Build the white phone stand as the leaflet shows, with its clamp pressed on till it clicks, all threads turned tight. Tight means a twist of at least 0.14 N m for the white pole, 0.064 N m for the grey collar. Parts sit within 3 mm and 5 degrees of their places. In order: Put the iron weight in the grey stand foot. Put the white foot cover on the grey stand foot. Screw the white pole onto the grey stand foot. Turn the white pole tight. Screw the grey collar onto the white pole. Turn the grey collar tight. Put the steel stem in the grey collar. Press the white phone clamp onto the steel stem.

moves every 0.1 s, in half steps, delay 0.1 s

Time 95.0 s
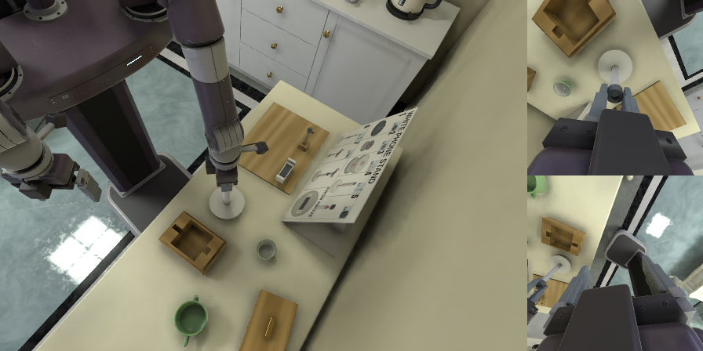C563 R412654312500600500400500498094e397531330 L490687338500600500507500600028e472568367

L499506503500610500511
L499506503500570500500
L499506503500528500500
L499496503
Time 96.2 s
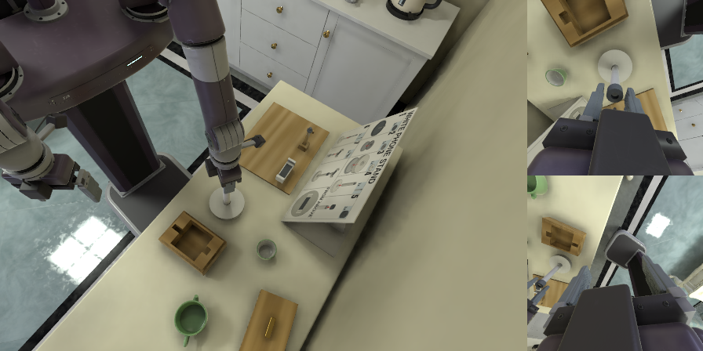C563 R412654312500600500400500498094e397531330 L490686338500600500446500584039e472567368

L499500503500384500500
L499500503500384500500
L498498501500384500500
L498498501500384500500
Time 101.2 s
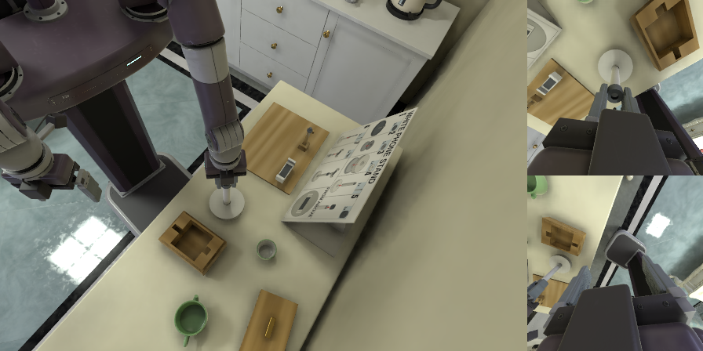C563 R412654312500600500400500498094e397531330 L490687338500600500401500517028e472568367

L498506504500616500500
L498506504500616500500
L499506503500616500500
L499506503500616500500
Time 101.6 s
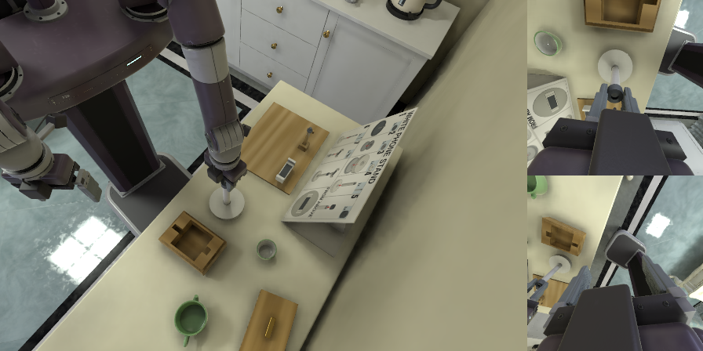C563 R412654312500600500400500498094e397531330 L490687338500600500438500579028e472568367

L499506503500616500500
L499506503500618500500
L499506503500618500500
L499506503500610500511
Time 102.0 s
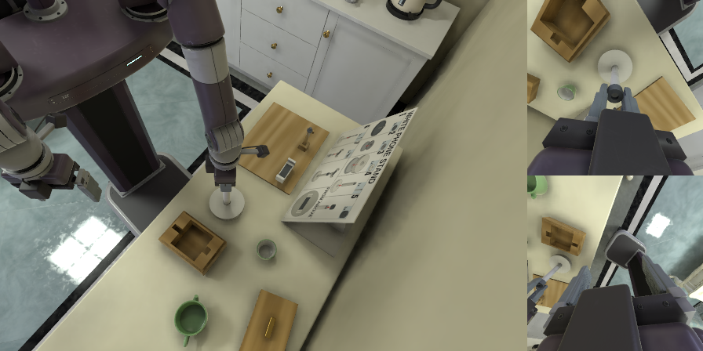C563 R412654312500600500400500498094e397531330 L490687338500600500517500599028e472568367

L499506503500570500500
L499506503500528500500
L499498503
L498492504498492501500
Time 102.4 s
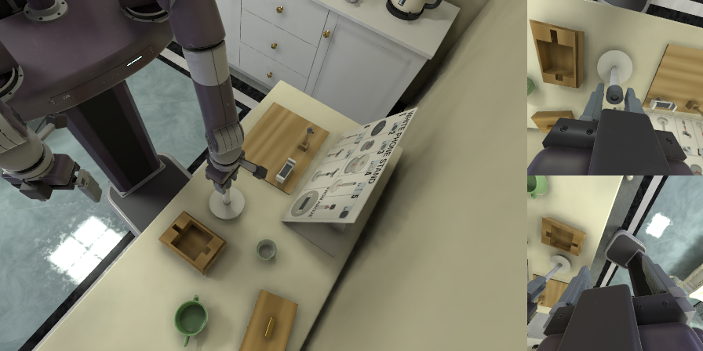C563 R412654312500600500400500498094e397531330 L490688338500600501556500583039e472569367

L498490504500454500500
L499492503500412500500
L498496501500390500500
L498500501500386500500
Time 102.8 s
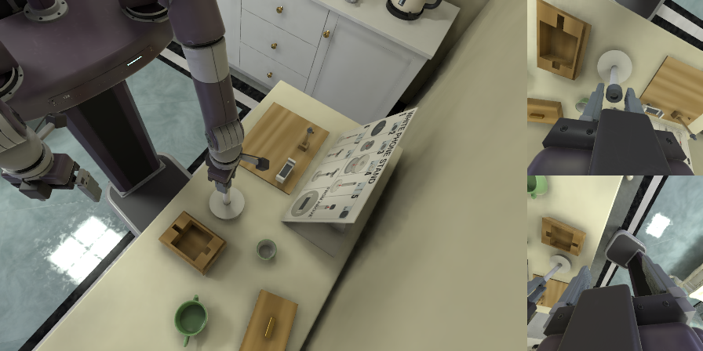C563 R412654312500600500400500498094e397531330 L490686338500600500517500599039e472567367

L498500501500386500500
L499498503500386500500
L499498503500386500500
L499500503500386500500
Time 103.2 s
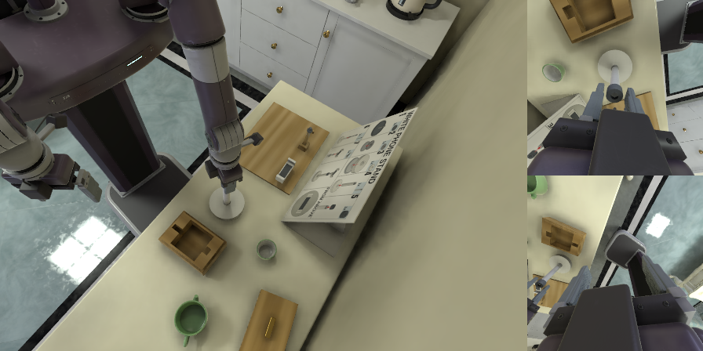C563 R412654312500600500400500498094e397531330 L490687338500600500431500572039e472567367

L498500501501386502500
L498498501501386502500
L501498502502386499500
L499498503502388499500
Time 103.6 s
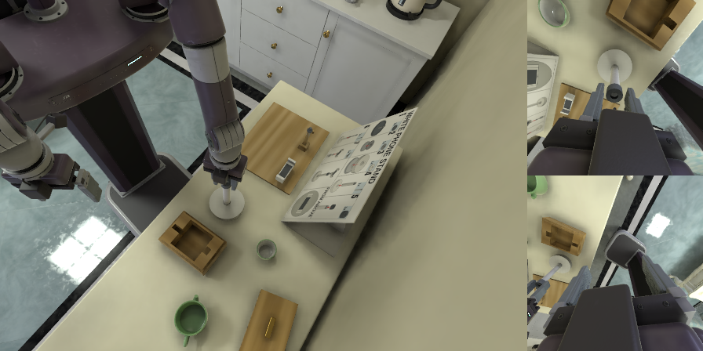C563 R412654312500600500400500498094e397531330 L490687338500600500400500498039e472568367

L498500501500388500500
L498498501500386500500
L499498503500386500500
L499498503500386500500
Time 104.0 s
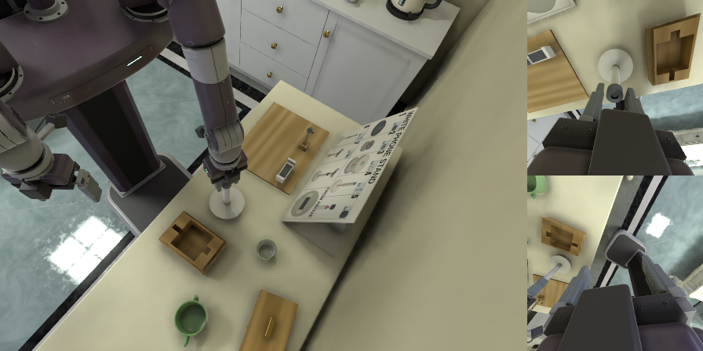C563 R412654312500600500400500498094e397531330 L490687338500600501426500433039e472568367

L499500503500386500500
L498500501500394500500
L498498501500432500500
hold
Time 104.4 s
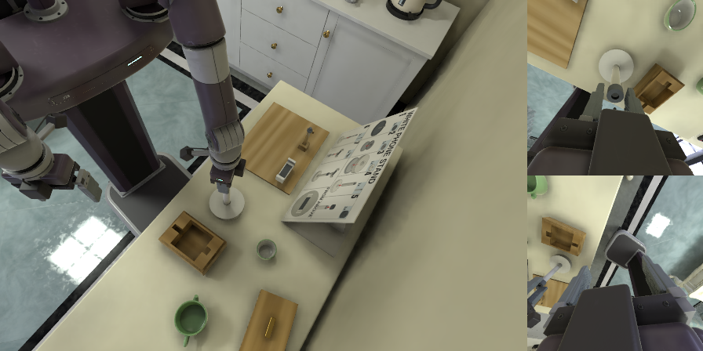C563 R412654312500600500400500498094e397531330 L490687338499600501497501400039e472568367

hold
hold
L499498503500500500461
hold
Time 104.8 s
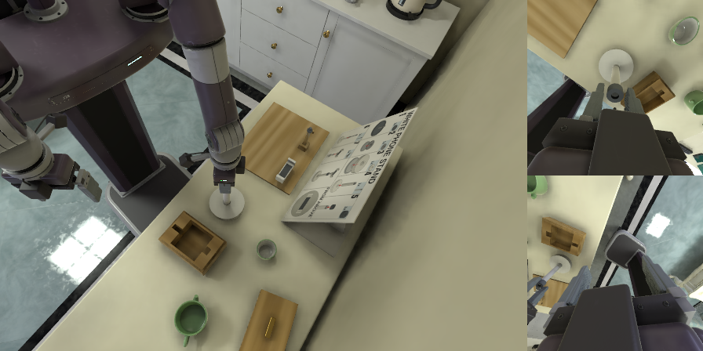C563 R412654312500600500400500498094e397531330 L490687338499600501499501400028e472568367

hold
L499500503
L499504503
L499506503
L499508503
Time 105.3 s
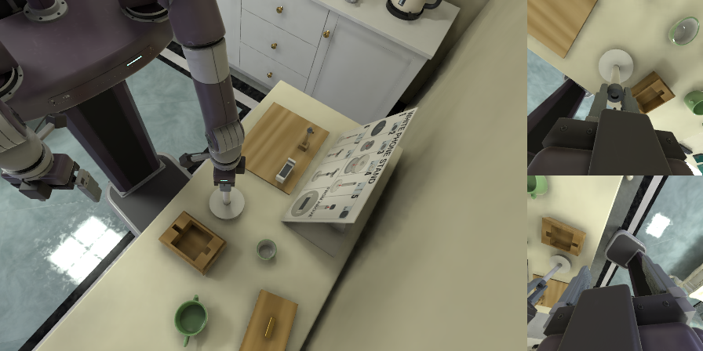C563 R412654312500600500400500498094e397531330 L490687338499600501499501400028e473568367

hold
L499506503500522500500
L499506503497562499500
L499506503497592499500
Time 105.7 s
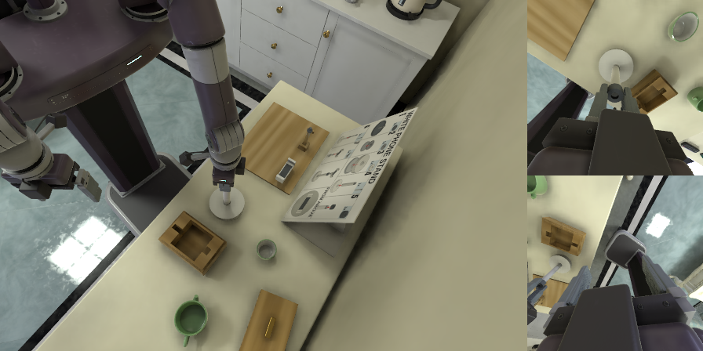C563 R412654312500600500400500498094e397531329 L490687338500600500471500404028e472568367

L499506503500602500500
L499506503500604500500
L499504503500604500500
L499504503500604500500
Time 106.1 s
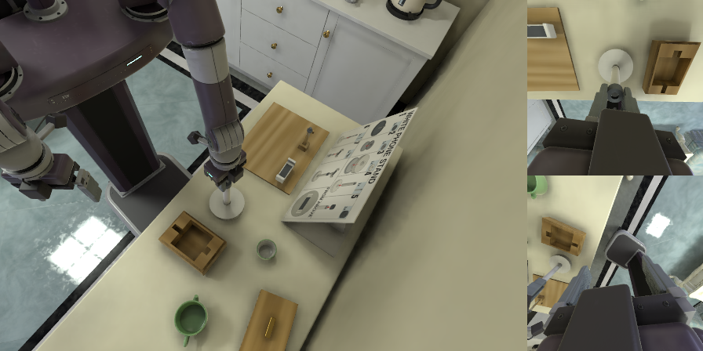C563 R412654312500600500400500498094e397531330 L490687338500600500419500441028e472568367

L499506503500604500500
L499506503498604501500
L499506503498604501500
L498506501500604500500
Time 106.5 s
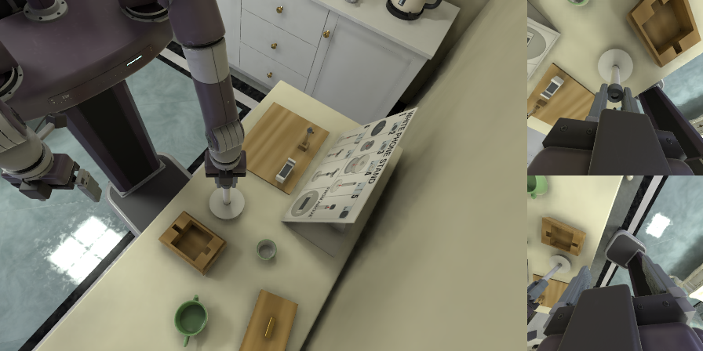C563 R412654312500600500400500498094e397531330 L490687338500600500401500512028e473568367

L498504501500604500500
L497506502500588500500
L498506504498558501500
L498506504500538500500
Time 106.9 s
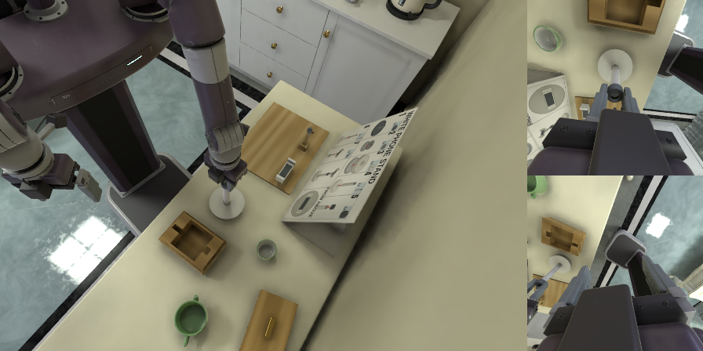C563 R412654312500600500400500498094e397531330 L490687338500600500427500568028e472568367

L497506502500530500500
L497506502500530500500
L498506504501530502500
L498506504501530502500
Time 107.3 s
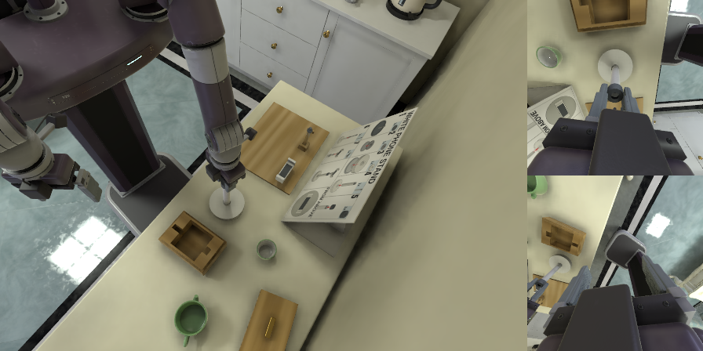C563 R412654312500600500400500498094e397531330 L490687338500600500441500581028e472568367

L498506504500530500500
L498506504500530500500
L498506504500530500500
L498506504500526500500
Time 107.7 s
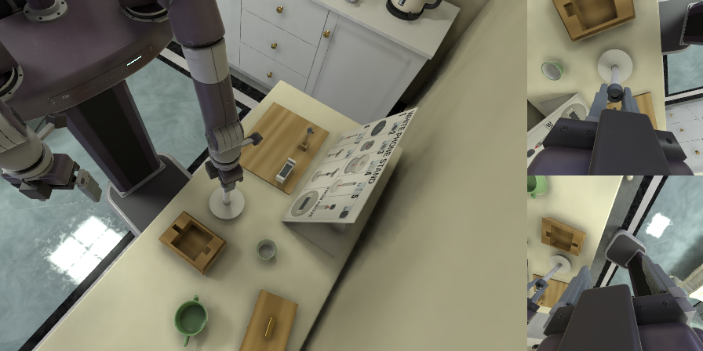C563 R412654312500600500400500498094e397531330 L490687338500600500459500591028e472568367

L498506504500518500500
L498506504501512502500
L498506504501510502500
L498506504500512500500
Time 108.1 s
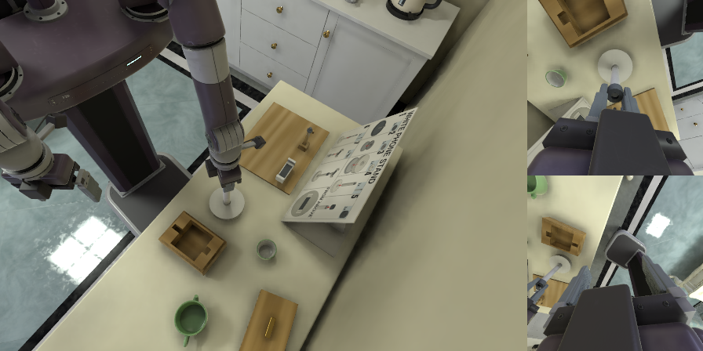C563 R412654312500600500400500498094e397531330 L490687338500600500468500595028e473568367

L498506504500512500500
L498506504500510500500
L498506504500510500500
L498506504500510500500
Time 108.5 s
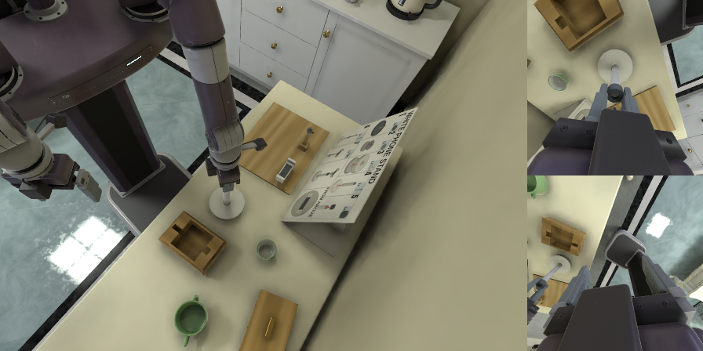C563 R412654312500600500400500498094e397531330 L490687338500600500475500597028e472568367

L498506504500512500500
L499498503500498500500
hold
hold
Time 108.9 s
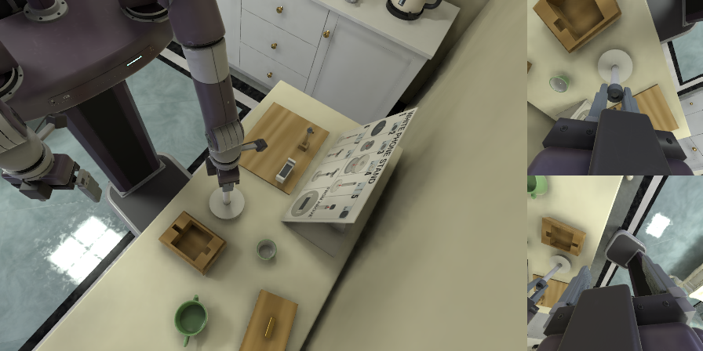C563 R412654312500600500400500498094e397531330 L490687338500600500475500597028e472568367

hold
hold
L498498501500500500514
hold
hold
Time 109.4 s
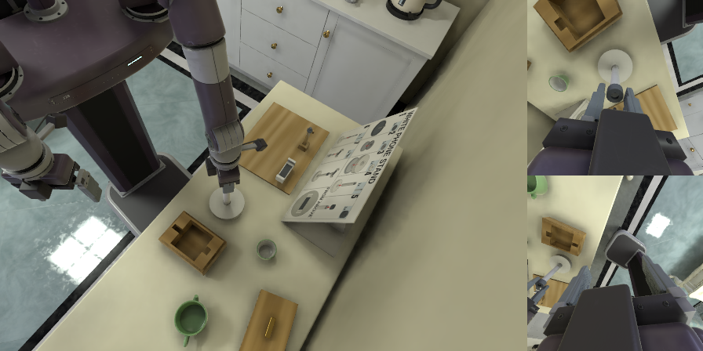C563 R412654312500600500400500498094e397531330 L490687338500600500475500597042e472568367

hold
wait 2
L503480505500490500510
L510460512500478500500
L529446529500474500500
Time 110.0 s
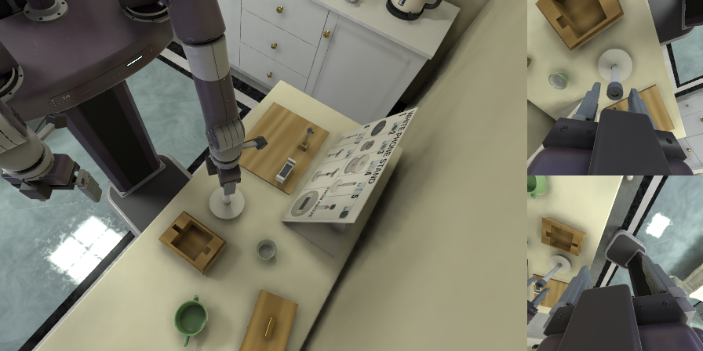C563 R412654312500600500400500498094e397531330 L491682339500600500466500594052e472565369

L549448549500474500500
L568460563500474500500
L575476570500474500500
L578488575500474500500
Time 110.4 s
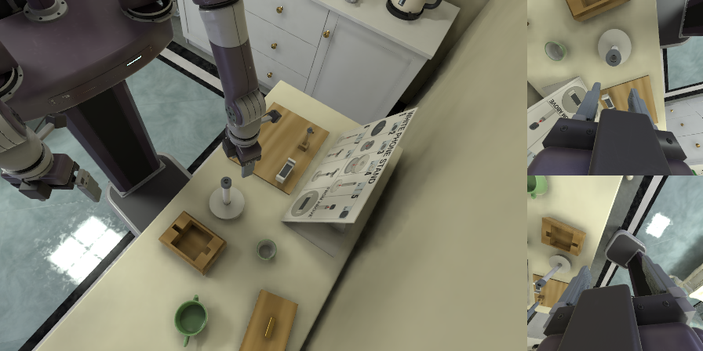C563 R412654312500600500400500498094e397531330 L503675350500600499451500587052e479558378

L580496574502474499500
L580502574502472499500
L580508574502472499500
L580512574502474499500
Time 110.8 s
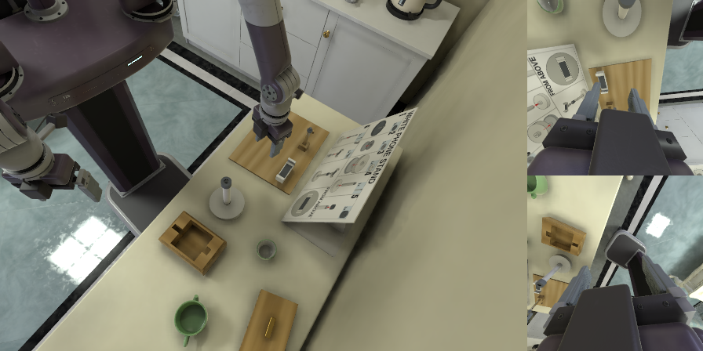C563 R412654312500600500400500498094e397531330 L522676367499600499433500574052e489559388

L579516573502474499500
L579520573501474497500
L577524574501474497500
L576530572502474499500
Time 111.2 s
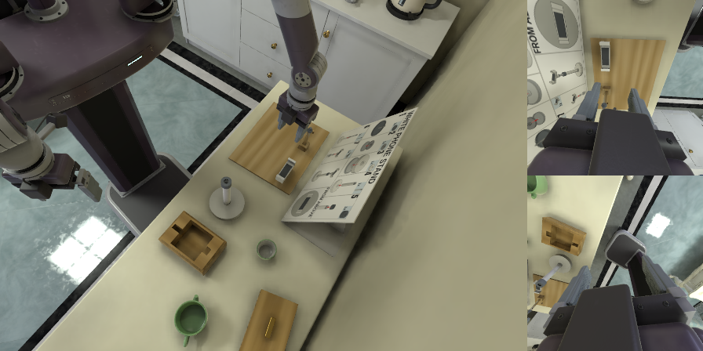C563 R412654312500600500400500498094e397531330 L538680382499600499420500560052e499565397

L573536567502476499500
L565542558501482497500
L552546550
L534540533
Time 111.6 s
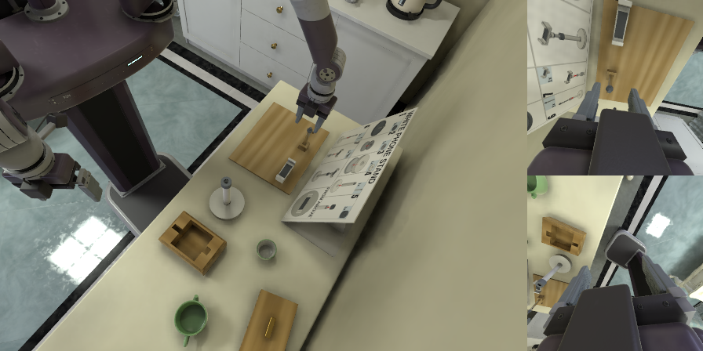C563 R412654312500600500400500498094e397531330 L551689393499600499414500551052e508576405

L517532518
L506518506
hold
hold
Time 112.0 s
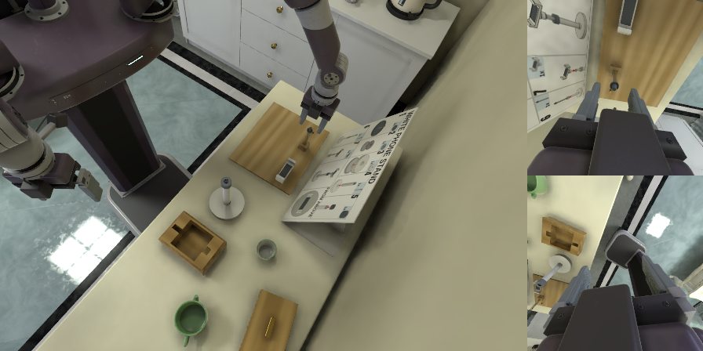C563 R412654312500600500400500498094e397531330 L552693394500600500414500551052e510581406

hold
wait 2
L496496501
hold
hold
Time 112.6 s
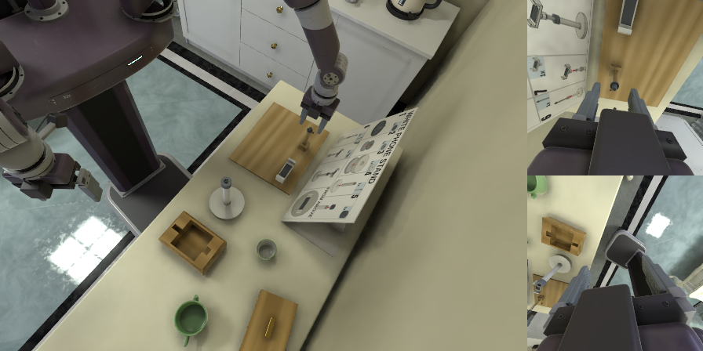C563 R412654312500600500400500498094e397531330 L552693394500600500414500551052e510580406

L497498499
hold
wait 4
L500510500
L500522500
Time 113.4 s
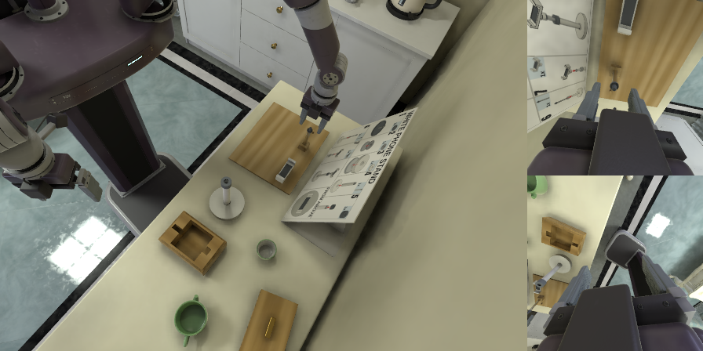C563 R412654312500600500400500498094e397531330 L552694394500600500414500551052e510581406

L500530500
L498530501501500502500
L497526499
L497516499
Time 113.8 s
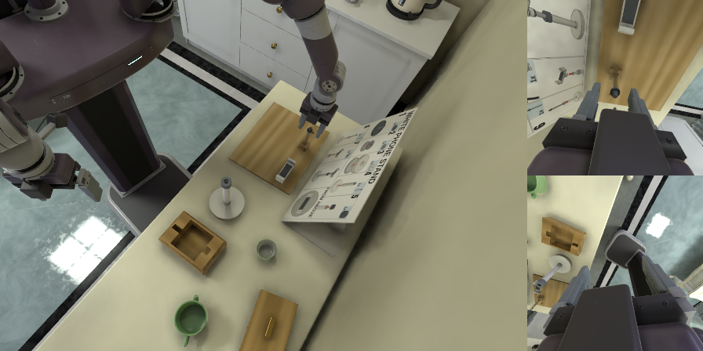C563 R412654312500600500400500498094e397531330 L552700394499600500414499551052e511587405

L498506501
hold
hold
L497498499499500498460
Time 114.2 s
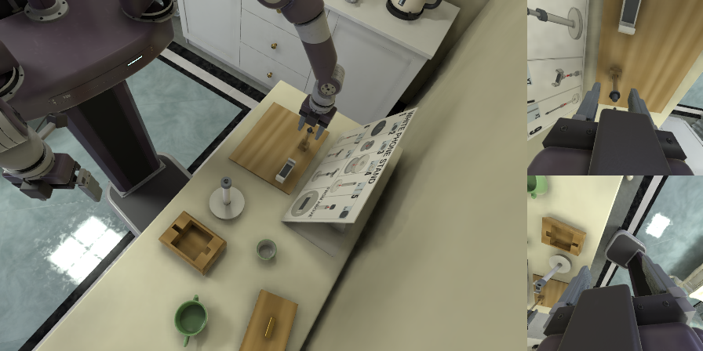C563 R412654312500600500400500498094e397531330 L552701394499600500414499551052e511588405

L497498499500500500460
L497498499500500500460
L498498501500500500481
hold
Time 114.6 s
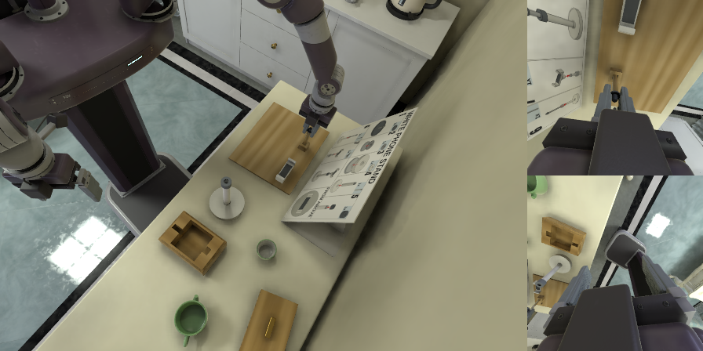C563 R412654312500600500400500498094e397531330 L552701394499600500414499551017e511588405

hold
L497498499
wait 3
L498476501
L496454501
L487442492
